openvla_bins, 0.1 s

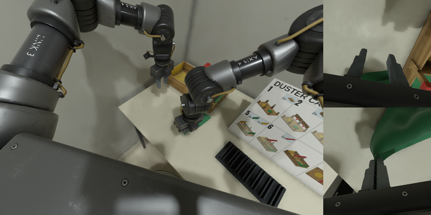R 109 106 560, 0 58 81, 90 -36 26, 2. L 3 -126 630, 0 57 82, 72 -57 40, 40. Head 15 55. Camera 594, 0 -57 -82

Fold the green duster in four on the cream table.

123 140 127 128 122 121 4 128 128 128 128 128 128 92 128 128
